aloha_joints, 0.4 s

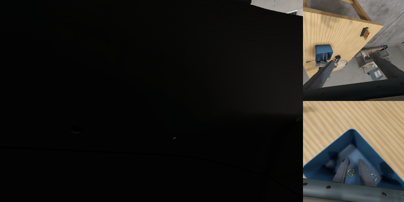R joints 67 21 -81 121 -128 93 66, 527 19 22, 31 17 -94, 47 -88 0, 31. L joints 38 67 -3 101 -70 82 -51, 590 414 316, 46 -71 -54, 89 37 27, 128. Torso joints 655. Base. Camera 303 -338 306, 66 72 -21, 73 -68 -7
[0.662, 1.162, -0.052, 1.765, -1.215, 1.424, -0.891, 1.00, 1.169, 0.358, -1.421, 2.106, -2.232, 1.617, 1.155, 0.24, 0.655, 0.000, 0.000, 0.000]

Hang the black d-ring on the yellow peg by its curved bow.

[0.662, 1.162, -0.052, 1.765, -1.215, 1.424, -0.891, 1.00, 1.171, 0.331, -1.418, 2.134, -2.258, 1.637, 1.197, 0.24, 0.655, 0.000, 0.000, 0.000]
